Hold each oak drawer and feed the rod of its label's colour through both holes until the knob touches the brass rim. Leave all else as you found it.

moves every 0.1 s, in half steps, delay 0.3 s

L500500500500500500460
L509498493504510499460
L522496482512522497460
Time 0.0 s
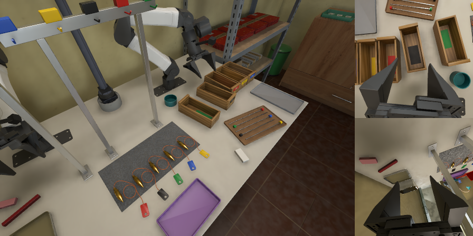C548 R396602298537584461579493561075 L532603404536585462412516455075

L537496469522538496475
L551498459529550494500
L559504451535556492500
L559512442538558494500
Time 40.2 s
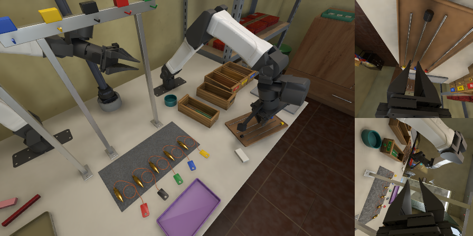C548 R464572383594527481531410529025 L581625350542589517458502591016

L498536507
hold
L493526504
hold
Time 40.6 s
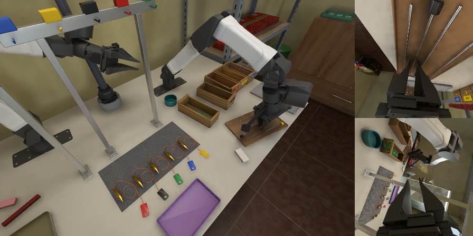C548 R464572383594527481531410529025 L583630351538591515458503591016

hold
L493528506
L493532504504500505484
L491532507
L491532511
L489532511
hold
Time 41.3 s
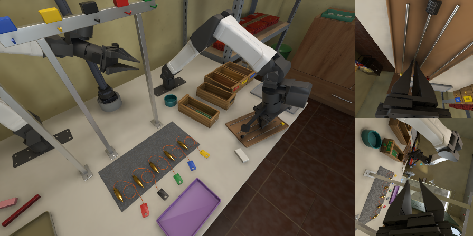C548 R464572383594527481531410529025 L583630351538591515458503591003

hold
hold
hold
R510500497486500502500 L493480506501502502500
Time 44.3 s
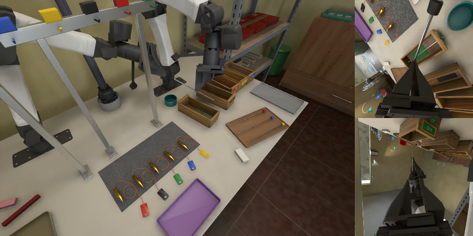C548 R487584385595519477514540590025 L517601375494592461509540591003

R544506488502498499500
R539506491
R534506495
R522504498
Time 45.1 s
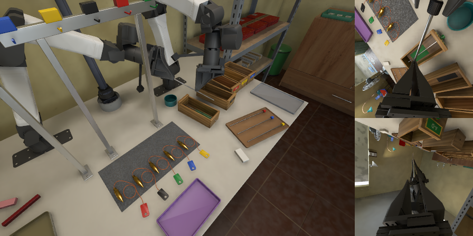C548 R495586382596520478512540591025 L517601375494592461509540591003

R504502513
R501502520499498498500
R500500516
hold
R503498512
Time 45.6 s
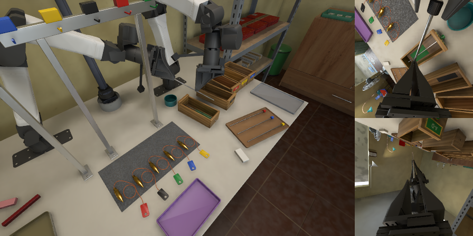C548 R495586383596520478512540591025 L517601375494592461509540591003

hold
R504498507499500498476
hold
hold
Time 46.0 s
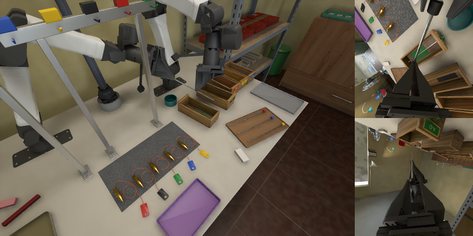C548 R495586384596520479512540591025 L517601375494592461509540591003

hold
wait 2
R504496507 L498496499498500501523
R503494503 L498492501
L511476509498504501500
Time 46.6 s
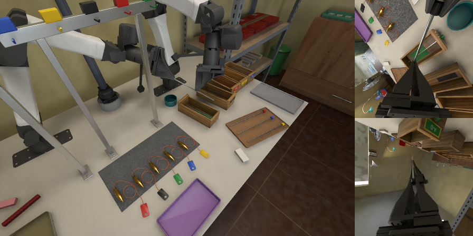C548 R495586384596520478512541590011 L517601375494592461510539591003

L522458519499512498500
L526464528502528493500
R501492504503500497500 L520486534505546488500
R486488502515504496500 L508508535506560486500
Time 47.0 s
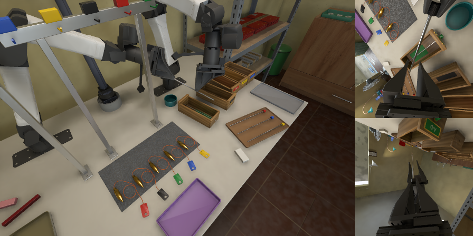C548 R495586383596520478512541590011 L518599376493592461512539591026

R469482500529506494500 L504516536506566484500
R450476499545510492500 L502518539506568484500
R436468501557514488500 L502518543506566486500
R432466502565516488500 L502516543506566486500
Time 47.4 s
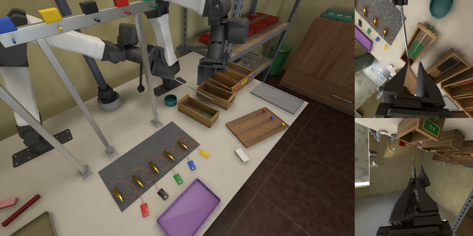C548 R494586384596520478513537592011 L519598381490593466537536586026

R432466500567516488500 L503516541506568484500
R431468498567516488500 L505518540506568486500
R431470496567516488500 L505518542506568486500
R431472496565516488500 L506516544506566486500
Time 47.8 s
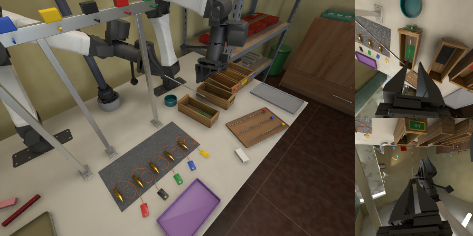C548 R483582385595522478522499597011 L520600389487596473573527562026

R431474496565516488500 L506514544508568485500
R429474497565514488500 L508514543508568485500
R428474495565514488500 L507516542509568487500
R429472492565514488500 L511518539507568488500
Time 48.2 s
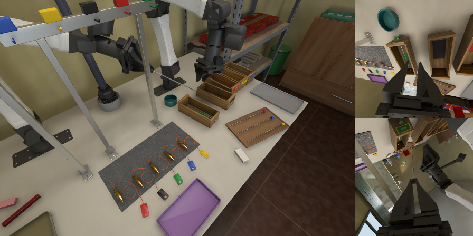C548 R473577385595524479529461587011 L522603395486597482594519530026

R433472490565514488500 L512516534506568486500
R435474489563514489500 L512514536506566486500
R439476490561514487500 L513514538506564486500
R444478493555512489500 L513514538507562488500
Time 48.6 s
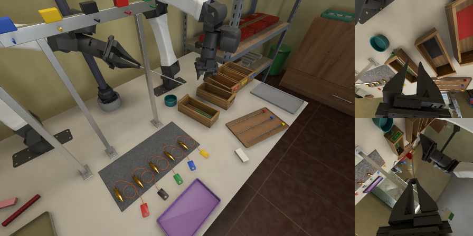C548 R461573385595525481531429563011 L524606401489599491599511491026

R452480492549510491500 L512514534508560490500
R473484491539508491500 L510512530508554490500
R493490491533506493500 L509512526508548490500
R502496493 L508518523506538492500
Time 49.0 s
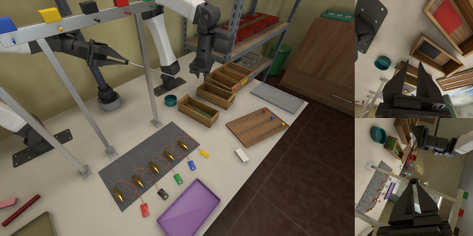C548 R452569384595525484530411534011 L526608407493600498590505457026

R501496498512502497500 L507524519505528495500
L504520513503518497500
L502512508
hold
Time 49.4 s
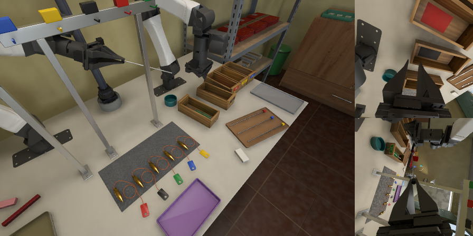C548 R451568384596525485528407522011 L527610410497600502578503438026

hold
L499522502
R499496496501502498500 L496544501504500499500
L496558501
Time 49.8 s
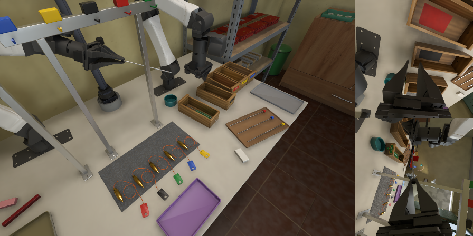C548 R451568384596525485528406521011 L527612411498600503574504433026

R501496496 L498558499
L498552501
L497544503
L497530505
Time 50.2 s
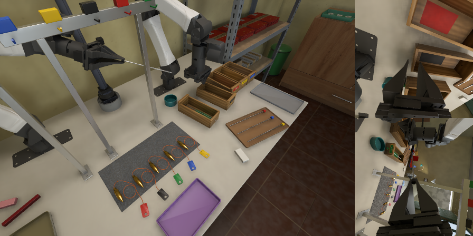C548 R451568384596525485528406522011 L527620411498600504575503433026

L499518504502500499474
L501506502
L499500498500500500500
hold
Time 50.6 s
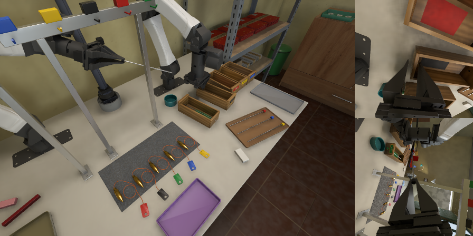C548 R451568384596525485528406522011 L527625411499600503575503433014

hold
L503464497499500496500
L504428493498498494500
L510392491497492490500
L516380489495482489500
L516404489497464490500
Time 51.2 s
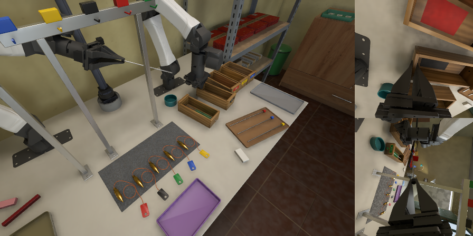C548 R451568384596525485528406522011 L526624411498600504574504433007

L511436487500446492500
L510464485502434493500
L512474484502430493500
L515478486502428493500
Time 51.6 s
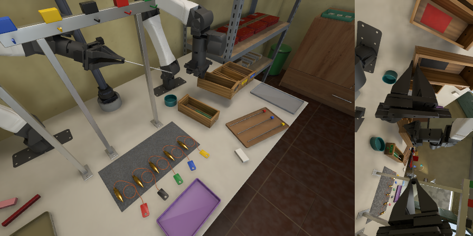C548 R451568384596525485528406522011 L527608410500600503580502441007

L513480488504426493500
L511486489504426493500
L511488487507428494500
L510490485505428496500
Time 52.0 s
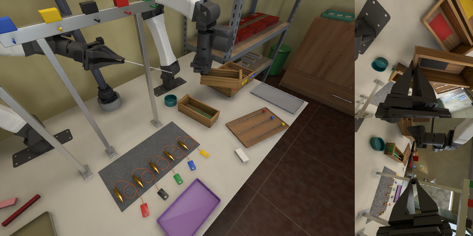C548 R451568384596525485528406522011 L527604408499600504597502477007

L509490481505428496500
L507492481505428496500
L505492482506428498500
L506494484506428500500
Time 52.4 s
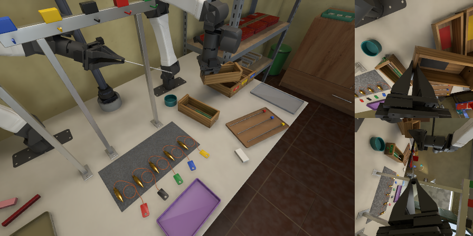C548 R451568384596525485528406522011 L527602405496600507597502524007

L506494484506428500500
L506496484507428502500
L506496484507428502500
L504496484507428504500
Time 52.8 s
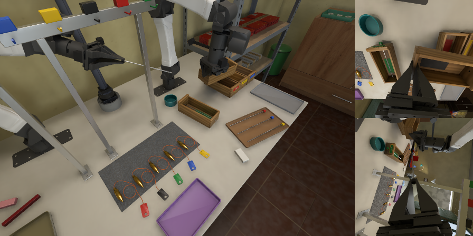C548 R451568384596525485528406522011 L527602402493599508579501561007

L504498484508428506500
L506500484508428508500
L508502483507428511500
L509502481506428513500
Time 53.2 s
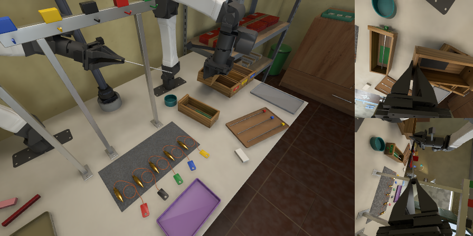C548 R451568384596525485528406522011 L527602400489599507552500585007

L509504481504428515500
L511510480501428518500
L513518480500430521500
L517522479496430524500
